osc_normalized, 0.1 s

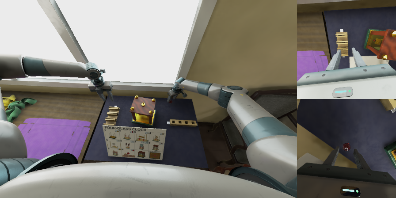R 710 -179 836, 12 8 -99, -54 84 0, 60. L 536 331 1034, -1 0 -100, 10 -99 0, 46. Base. Camera 130 6 1636, 58 4 -81, 7 -100 0

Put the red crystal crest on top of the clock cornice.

[0.001, -0.001, -0.049, 0.000, 0.000, 0.000, 0.06, 0.000, 0.000, 0.000, 0.000, 0.000, 0.000, 0.29, 0.000, 0.000, 0.000]
